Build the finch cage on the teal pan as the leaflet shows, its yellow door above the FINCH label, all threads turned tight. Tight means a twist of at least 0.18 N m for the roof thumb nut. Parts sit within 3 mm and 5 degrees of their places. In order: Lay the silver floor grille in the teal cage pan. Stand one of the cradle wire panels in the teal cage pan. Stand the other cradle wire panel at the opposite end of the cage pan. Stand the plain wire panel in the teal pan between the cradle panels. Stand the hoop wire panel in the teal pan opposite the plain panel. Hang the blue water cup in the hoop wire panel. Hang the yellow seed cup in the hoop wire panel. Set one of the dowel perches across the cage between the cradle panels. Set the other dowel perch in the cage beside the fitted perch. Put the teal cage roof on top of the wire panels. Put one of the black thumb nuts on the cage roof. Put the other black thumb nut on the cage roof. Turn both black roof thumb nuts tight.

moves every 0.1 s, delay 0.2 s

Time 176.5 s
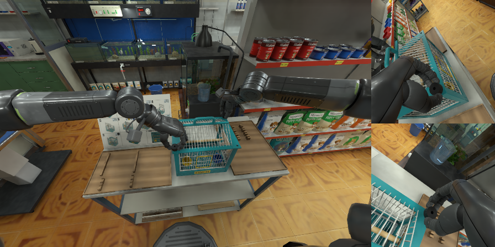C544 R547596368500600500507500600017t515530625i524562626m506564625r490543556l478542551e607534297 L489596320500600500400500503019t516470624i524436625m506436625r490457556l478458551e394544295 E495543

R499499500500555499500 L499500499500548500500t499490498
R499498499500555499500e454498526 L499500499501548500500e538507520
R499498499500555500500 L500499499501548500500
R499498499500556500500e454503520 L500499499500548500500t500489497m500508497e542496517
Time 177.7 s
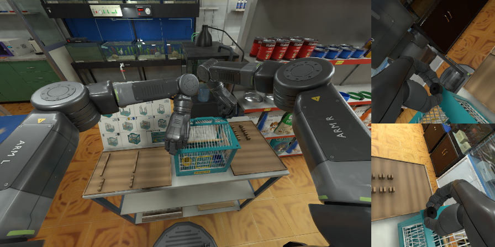C544 R547596368500600500581500441017t515530624i524562626m506564625r490543556l478542551e564535316 L489596320500600500531500595019t516470624i524437625m506437625r490457556l478458551e432544309 E495543

hold
Rt502512497i499493498 Lt499493498m500505498
R499498499500499500500t501505499i499497499m500498499 L499499498500499500500t500497499i500501500m500502499
R499498499500498500500t500499500i500501500m500501500 L499499498500498500500t500501500i500499500m500499500
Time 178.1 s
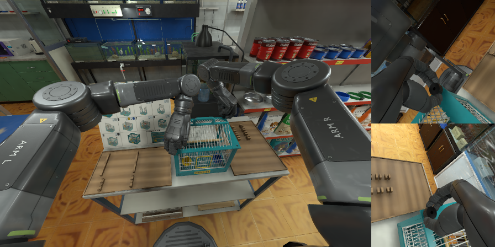C544 R547596368500600500581500441018t516530624i524562626m506564625r490543556l478542551e564535317 L489596320500600500531500595019t515470624i524436625m506437625r490457556l478458551e433544310 E495543

R499498498500498500500t500499500 L499499499500498500500t500501500
Rt500498500i500501500m500502500 L499499499500498500500t500501500i500498500m500498500
R499499498500490500500t500498500i500502500m500502500 L499499499500489500500t500502500i500497500m500498500e494499499
R499499499500476500500t500497500i500503500m500504500 L499499499501475500500i500498500m500498500
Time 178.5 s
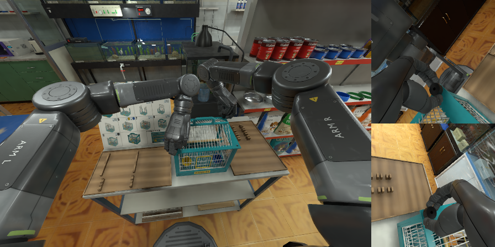C544 R547596368500600500583500444022t516528625i524564626m507566625r490543556l478542551e565535316 L489596320500600499527501596022t515472624i524435625m506435625r490457556l478458551e432544310 E495543

R499498499501462500500m500502500 L498499499501462500500t500502500i500499500r500501501l500500501e472498494
R499498498501453500500i500503500r500498502l500499502 L498499498500452499500i500501500
R499498497500448500500r500499503l500499503e529482486 L498498498500447499500r500501502l500501501e455498488
R499498498500447500500t499500500r500498507l501498506 L499498498500445500500i500499500m500499500r500500503l501502505
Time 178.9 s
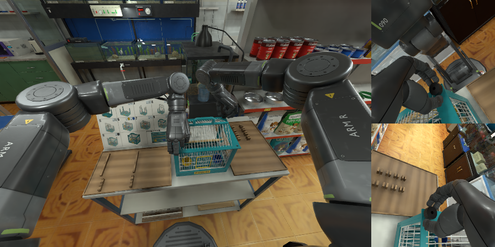C544 R547596368500600500600500499027t516525625i524567626m507568625r490542557l478541552e572529313 L489596320500600500469500595026t515474624i524434625m506433625r490458557l478458551e422543307 E495543

R500499498500447500500l500500504 L500498499500445500500r500501504l500501504e455491479
R500500498500447500500l500500502 L500499499500446499500r500503504l501502504
R500499498499447500500r500500502l500500502e541498479 L500498499501446499500r500502504l501502503e463480474
R500499499499449500500r500500502 L500499498501447500500r500502503l501501503
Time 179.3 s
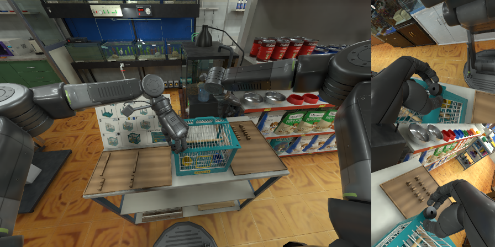C544 R547596368500600500572500570028t515525625i524568626m507568625r490540563l478540556e588525306 L489596320499600500411500545027t515474624i524432625m506432625r490460562l478461556e403540300 E495543

R500499499500453500500 L500498498500451499500r500500502e484463476
R501499499500460501500r500500502l500500502e531509481 L500498498500459499500r500500502
R501499499500464501500 L500498499500463499500l500500501
R500499499500469501500 L501499499500467500500r500500502l500500501e526442483
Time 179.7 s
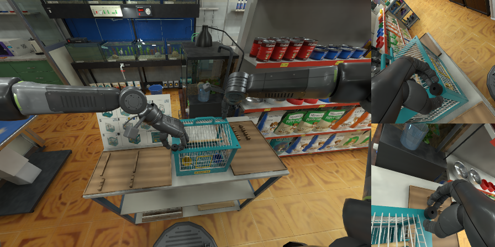C544 R547596368500600500521500598028t515525625i524568626m507568625r490540565l478540558e603527297 L489596320500600500401499486027t515474624i524432625m506432625r490460564l479461558e396526290 E495543

R500500499500474500500l501499501 L500500499500473500500
R501499499500478500500 L500498499500477500500r500499501e536453485
R500499499500479500500 L499499498500478500500e526471490
R499499499500479500500 L499499498500478500500e508494499
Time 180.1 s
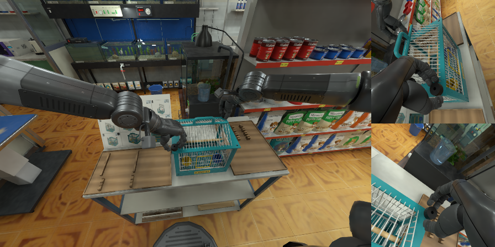C544 R547596368500600500481500598028t515525625i524568626m507568625r490540566l479539560e610531293 L489596320500600500415500448027t515474624i524432625m506432625r490460566l479461559e408504283 E495543

R499499499500477500500 L499500499500475500500e492515509
R498498500500470500500 L499499500500469499500e490524516
R499499500500465500500e506524502 L499498500501464499500
R500499499500463501500 L500498500501462500500
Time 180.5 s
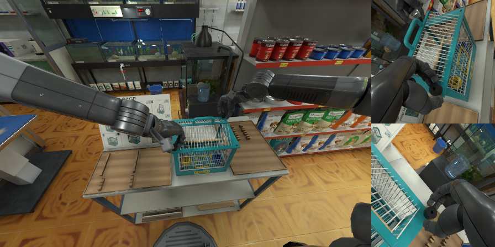C544 R547596368500600500448501585028t515525625i524568626m507568625r490540566l479539560e613534292 L489596320500600499440499420027t515474624i524432625m506432625r490460566l479461559e408507286 E495543

R502500498500461501500 L502499499500460500500
R501498498500458500500 L502499498500457500500
R499498499500453500500 L500499498500453500500e540503516
R497499500500448500500 L498500499500448500500
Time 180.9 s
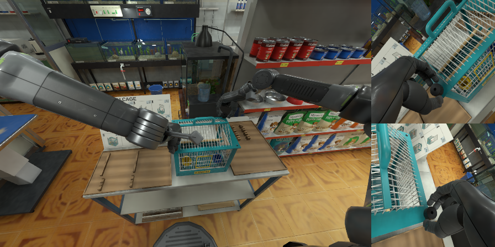C544 R547596368500600499407500537028t515525625i524568626m507568625r490540566l479539560e611544295 L489596320500600500502500400027t515474624i524432625m506432625r490460566l479461559e420505291 E495543

R497499500500446500500 L498500499499445500500
R498498499501447500500e454505533 L499499499500446500500
R499498499500452500500 L499499498500452500500
R499498498500459500500 L500499498500459500500e522516511
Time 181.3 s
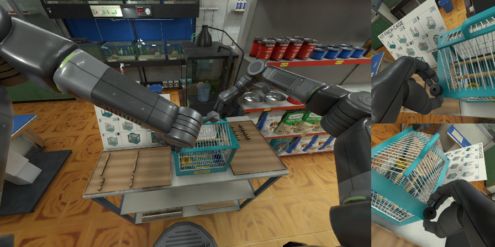C544 R547596368499600500407500463028t515525625i524568626m507568625r490540566l479539560e596549307 L489596320500600500571500430027t515474624i524432625m506432625r490460566l479461559e438508296 E495543

R499499498500471499500 L499500499499470500500
R499499499501481499500t500503500i500496500m500498500 L499499499500480500500t500498500i500501500m500502500e504517510
R499498499500489499500t500506500i500493500m500495500 L499499499500489500500t500495500i500503500m500505500
R500499498500494499500t500506500i499493500m500495500 L499500498500495500500
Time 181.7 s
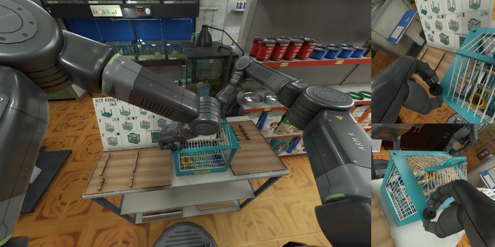C544 R547596368499600500428499430025t515527625i524566626m507567625r490540566l479539560e582550314 L489596320500600500593500463025t515473624i524433625m506433625r490460566l479461559e444513300 E495543

R500499498t500506500i499493500m500495500 L499499499500498500500t500495500i500503500m500505500
Rt500502499i499496499m500499500 Lt499500500i500504501m501500500
Rt501506498i499495498m500498499l500500499
R499499499500502499500t502511497i499494498m500496498r500500497l500500498 L499500499500502500500i500502500m500500499
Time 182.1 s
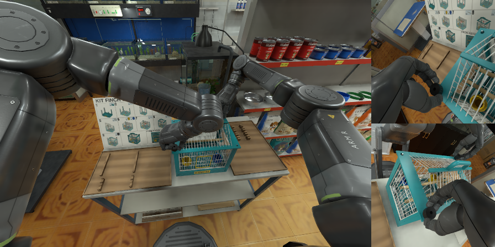C544 R547596368500600500431500428020t514529625i524563627m507564626r490540566l479539560e580549315 L489596320500600500594500466021t515472625i524436626m507435626r490460566l479461559e444515301 E495543

R499499499500514499500t502514496i499492497m500494497l501500497 L499500499500515500500t500493499m499504499r500500499
R500499499501529500500e534497487 L499499498500530500500t501488497i499502498m499506498r500500497l500499498
R500499498501543500500m499495498r500500497l501501497 L499499498500544500500t501487497i499503499l501500497
R500499497501551500500 L499499498500551500500i499505499r500500497l501499497
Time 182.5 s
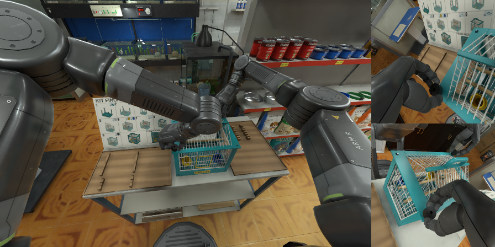C544 R547596368500600500417500444017t515530624i524563626m507563625r491540563l479539557e587549312 L489596320500600500585500447019t516471625i524437626m506437625r490459565l479461559e441513300 E495543

R499499498500555500500r500500497l500500498e551495467 L498499499500555499500t499490498i500505499r500500497l501499498e457496492
R499499498500554500500r499500497l500500498 L498499499500555499500t499489497m500505498l500500498
R498499498501551500500e533487470 L498499499501552500500t499488496i499505498m500506498r500500497l500500498
R498499498501548501500t504512497r500501497l500501498e523481475 L498499499501548500500t500487496i499506498l500500498
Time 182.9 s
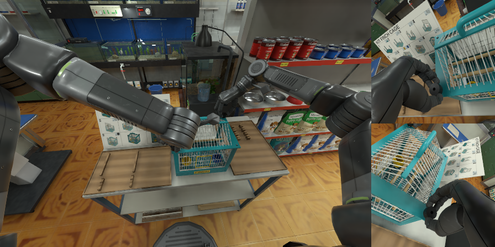C544 R547596368501600499401501515017t513531624i524562626m506563625r490540560l479539554e606547300 L489596320500600499523499403019t516470625i524437626m506437625r491459562l479460556e423513297 E495543

R499499498501544501500 L498499499500544500500r499500497l500499498
R499499498501541500500 L498499499500541499500l500499498e462511486
R498499498500539500500r499501499l500501499 L498499500500539499500r500499498l500499498
R498499498500536500500 L499499500500537500500e480500487
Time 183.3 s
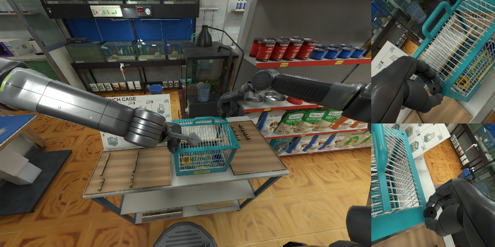C544 R547596368500600500431500572017t513530624i524562625m506563625r491541557l479540552e614539292 L489596320500600500459500409018t516470624i524437625m506437625r490460558l478459553e405517292 E495543

R499499499501534500500e496497503 L499499499500534500500
R499499499501532499500t505512497r500502499l500501499e495505507 L499499499500531500500t499487496r500499499l500499499
R499499499500531499500 L499499500500531499500e487517500
R498499499500531499500 L499499501500532499500e483537507
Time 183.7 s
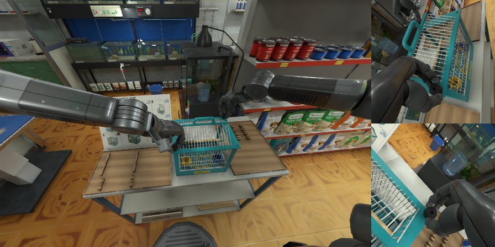C544 R547596368499600500474500596017t514530624i524562626m506563625r490542556l478541552e612536292 L489596320499600500420499440018t516470624i524437625m506437625r490459557l478458552e399518288 E495543

R498498499501532499500 L499499500500533499500r499499499e484553512
R498498499501533499500 L499499500500534500500e491555514
R498499499500537500500 L499499500501538500500e500558516
R498499499500545500500 L499499500501546500500
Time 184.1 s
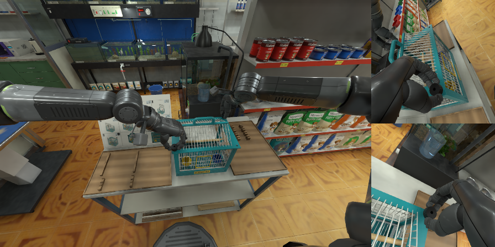C544 R547596368500600500526500597017t514530624i524562626m506563625r490543556l478542551e606533297 L489596320500600500401500490018t516470624i524437625m506437625r490457556l478458551e393536292 E495543

R498498499500550499500 L499499500500552500500
R498498500500553499500 L500499500500555500500
R499498500500555500500 L501499499500557500500
R499498499500555500500e454503521 L501499499500558501500e549504524
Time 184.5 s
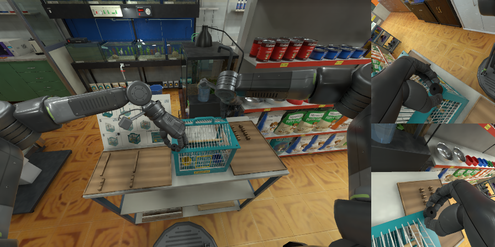C544 R547596368500600500578500563017t514530624i524562626m506563625r490543556l478542551e591532307 L489596321501600500414500551018t516470624i524437625m506437625r490457556l478458551e401551300 E495543

R499499498499555499500e453498516 L501499498500557501500e551493520
R499498498499555499500e453498513 L501499498501557501500
R499498498500552499500e459503511 L501499498501554501500e548488511
R499498499501546500500 L501498498501548502500e541476507
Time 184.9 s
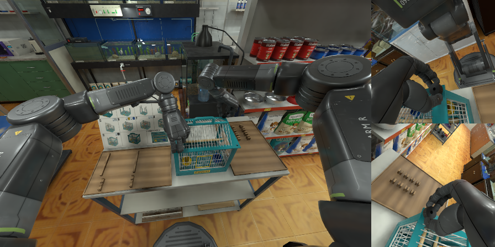C544 R547596368500600500597500478017t515530624i524563626m506563625r490543556l478542551e573532314 L489596320502600500489500599018t516470624i524437625m506437625r490457556l478458551e421551308 E495543

R499498499500534500500 L501498498501536502500t498487496e530471502
R500498498500517500500 L500498498500519501500
L499498499500506501500
R499498498 Lt498490497i499505498m500505498
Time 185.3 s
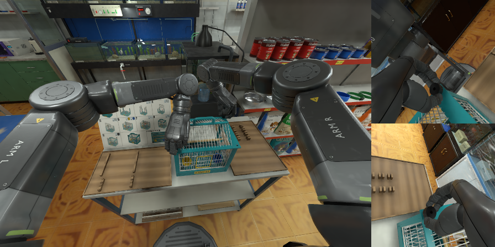C544 R547596368500600500581500441017t516530624i525563626m506563625r490543556l478542551e564536317 L489596320501600499530500595018t515470624i524437625m506437625r490457556l478458551e432543309 E495543

Lt499491498m500504499
Rt501512497i498491498 Li499504499
hold
hold
hold
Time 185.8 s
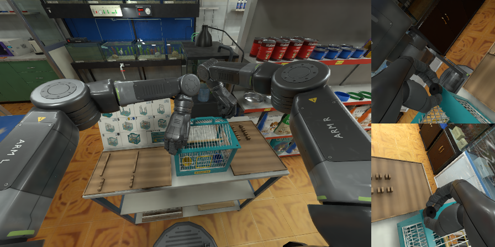C544 R547596368500600500581500441017t515530624i524563626m506563625r490543556l478542551e564536317 L489596320500600499531500595019t515470624i524436625m506436626r490457556l478458551e433543309 E495543

R499498498500498500500t501507498i499495498m500498499 L499498499501499500500t500495499i500503499m500503499
R499498498500497500500t500501500i500499500m500499500 L499498499501498500500t500499500i500501500m500501500
Rt500499500i500501500m500501500 L499498499500498500500t500501500i500499500m500499500
R499498499500497500500t500499500i500502500m500502500 L499498498500497500500t500502500i500498500m500498500
R499499499500486500500t500498500i500502500m500503500 L499499498500485500500t500502500i500498500m500498500e490499498
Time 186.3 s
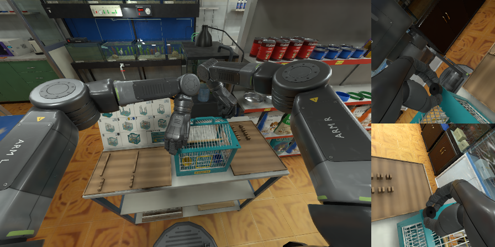C544 R547596368500600500582500443020t516529625i525564626m506563625r490543556l478542551e565536317 L489596320500600500529500596021t515471625i524435626m506435626r490457556l478458551e432542309 E495543

R499499499500472500500t500497500i500502500m500503500 L498499499500471500500t500503500i500497500m500497500
R499499498500459500500t500496500i500503500m500504500e519482491 L498499499500458500500i500498500e469500494
R499498498500451500500t500498500i499504500m500502500r500498502l500499502 L499499498500450499500r500502503l500500503
R499498498500448500500i499502499r500499504 L499499498500446499500m500500499r500502506l501502505e454497485
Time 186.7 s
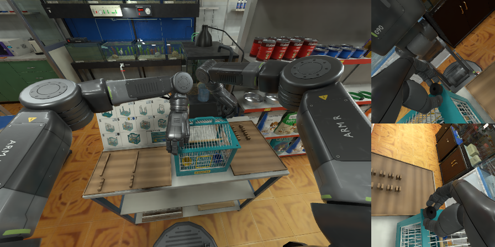C544 R547596368500600500599500487027t516525625i525567626m506568625r490543556l478542551e570531314 L489596320499600500482500598027t515474625i524432626m506432626r490457556l478458551e425542308 E495543

R499499498500448500500r500498507l501498506 L499499498500446500500r500500505l500502503
R500499498500447500500i500499499m501500500l501499503e538490482 L499499499500445500500r500500503l501502504e457488478
R501499499500447501500r500500504l501498504 L500499499501446499500r500500502l501502503
R501499499500447501500r500500502l501499503e543500477 L500498499501445499500r500500502e467475473
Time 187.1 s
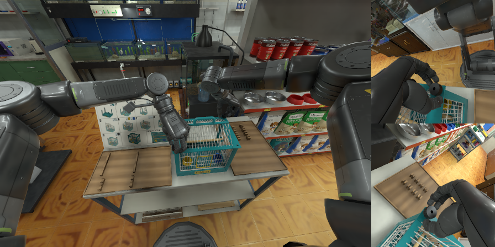C544 R547596368500600500586500552028t515525625i524568625m506568625r490541562l478540556e585525308 L489596320499600500423500564027t515474625i524432626m506432625r490459561l478460555e407540301 E495543

R500500498500449500500r500500502 L500499498500447499500r500500502l500500502
R500499498500454500500l500500502 L500498498500453499500r500500502e491458477
R501499499500461500500t499500500r500500501 L501498498500461500500r500500502l500500501
R501499500500466501500r500499501 L501499499500465500500
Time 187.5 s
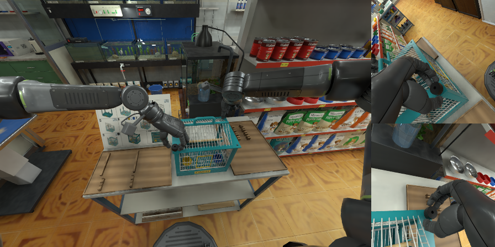C544 R547596368500600500529500596027t516526625i524568625m507568625r490541565l479539559e602527299 L489596320500600500400500494027t515474625i524432626m506432625r490459564l478461559e397526291 E495543

R501500500500475501500 L501500499500473500500r500501501e528449484
R500499500500484500500 L500498499500482499500
R499499499500488500500e504501496 L499498499500487500500
R498499499500489500500 L499499498500488500500
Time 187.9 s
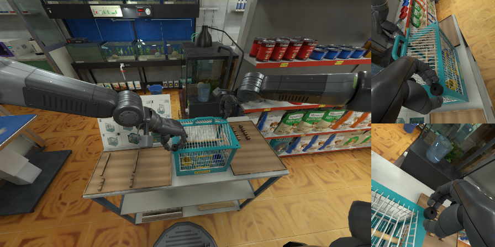C544 R547596368500600500488500599027t515526625i524568625m507568625r490540566l479539559e608531294 L489596320500600500411500454027t515474625i524432626m506432625r490460566l478461559e406506284 E495543

R499498499500489500500 L498499498500489500500
R500499499500489500500 L499499498500489500500e531475489
R501499499500489500500 L500499498500488500500
R499499499500489500500 L500500499500488500500
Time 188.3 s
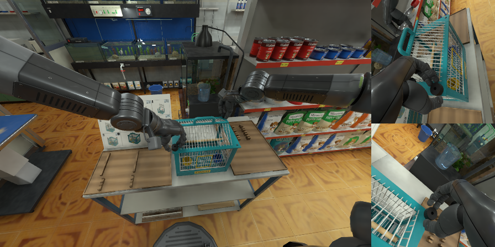C544 R547596369500600500472500596027t515526625i524568625m507568625r490540566l479539559e610531293 L489596320500600500420500440027t515474625i524432626m506432625r490460566l478461559e419494279 E495543

R498499499500489500500 L498499501500488500500
R497498499500484500500 L498499500500484500500
R499499498500475500500 L500499498500474500500
R500499498500467500500e506522501 L501498498501465500500
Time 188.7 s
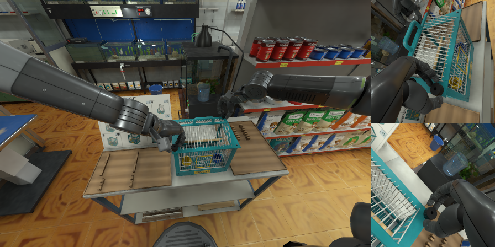C544 R547596368500600500452500588027t515526625i524568625m507568625r490540566l479539559e612534292 L489596320500600499435499424027t515474625i524432626m506432625r490460566l478461559e415498281 E495543

R501499499500462500500 L501498499501461500500
R501499499500460500500 L501499499500460500500e526502513
R500499500500458501500 L500500499500458500500e523513520
R498499500500453500500 L498500499500453500500e522525528
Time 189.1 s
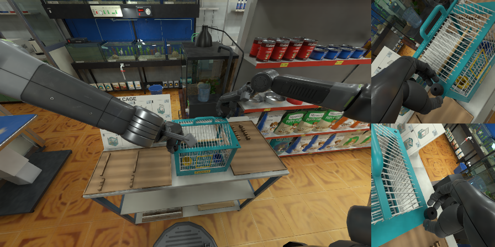C544 R547596369500600500418501557027t515526625i524568625m507568625r490540566l479539559e612542294 L489596320500600500479500402027t515474625i524432626m506432625r490460566l478461559e421500286 E495543

R498499499500449500500 L497500500500449500500
R498498499500447500500 L498499499500446500500
R499499499500447500500 L500499499500446501500
R499498498500452500500 L500499498500451501500
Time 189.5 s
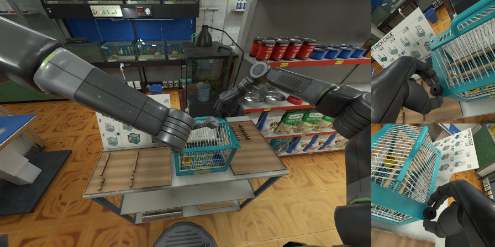C544 R547596369500600500401500489027t515526625i524568625m507568625r490540566l479539559e601548304 L489596320501600500549500413028t514475625i524432626m506432625r490460566l478461559e434506294 E495543

R499498498500459500500 L499499498500459500500e519518513
R499498499500471499500 L498499499500470500500e507523515
R498498499500481499500t500503500i500499500m500498500 L498500499500480500500t500496500i500503500m500502500
R499499499500489499500t500506500i500496500m500495500 L499500499500489500500t500493500i500506500m500505500e501511506
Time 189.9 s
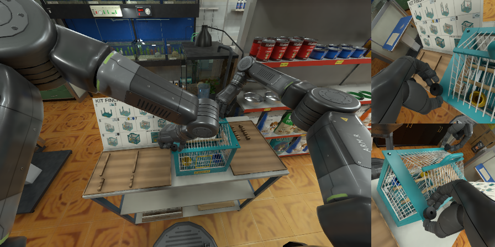C544 R547596369499600500426499433027t515526625i524568625m507568625r490540566l479539559e583550314 L489596320500600500592500460027t515474625i524432626m506432625r490460566l478461559e443513299 E495543

R501499498501494499500 L500498499500495500500e499510506
Rt500500499i500496500m500495500 Lt501499499i500506500m500505500e498507504
Ri500495500m500495500 L499499499i500501500m500505500
Rt501505499i499499500m500499500 Lt501493498i499503499m500502499
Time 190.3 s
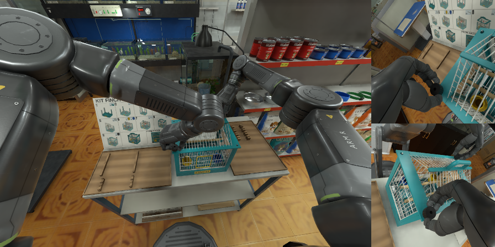C544 R547596368499600500431500427020t514529625i524565625m507564625r490540566l479539559e579550315 L489596320500600500594500467020t514471625i524436626m506436626r490460566l478461559e443516301 E495543

R499498499500502499500t501511498i499498499m500499499r500500498l500500499 L499499499500502500500t501487497i499504498m500502498r500499498l501499498
R500499499500514499500t502516497i499497499m499497498r500500497l501500497 L500499499500514500500t501483496i499506498m500503498r500500497
R499499499500529500500e533499487 L499499499500530500500m500504498r500500497l501500497
R499499497500542500500t502512497i499494498m499495498r500500497l501501497 L498499498500543499500t502486497i499507498m500505498r500500497l500500498e472499498
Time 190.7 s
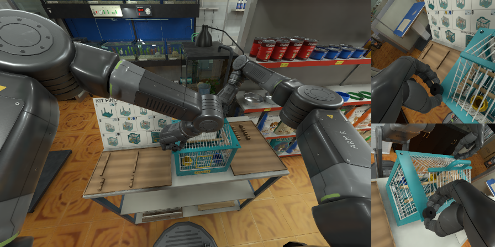C544 R547596369500600500426500433018t514531624i524565625m507563625r490540564l479539558e582550314 L489596320500600499591500459018t514470624i524437626m506437625r490460564l479460558e443516301 E495543

R499499497501551500500m500495498r500500497l501500497 L498499499501552499500t502487497r500500497l500500498
R498499497501555500500l500500498e552495467 L498499499501556499500i499508498r500500497l500500498
R498499497500555500500r500500497l500500498 L499499499500555500500
R498499498500551501500e533486471 L499499499500551500500r500499497l501499498e451508489
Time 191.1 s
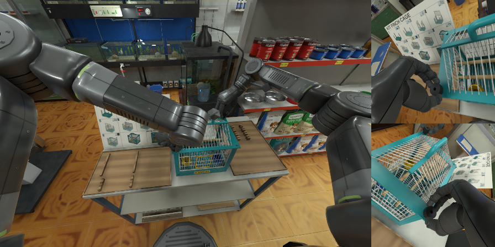C544 R547596369501600500400501505017t513531624i524564625m506563625r490540560l479539554e602548303 L489596320500600500533500406018t515470625i524437626m506437625r490460560l479461555e427515300 E495543

R498499498501547501500t505511497r500501497l500501498 L499499499500548500500
R498499498501544500500e514479481 L499499499501544500500r500499497l500499498e457510486
R497499498501541500500 L499499499501541499500
R497499498501539500500r499501499l500501499 L499499499500540499500
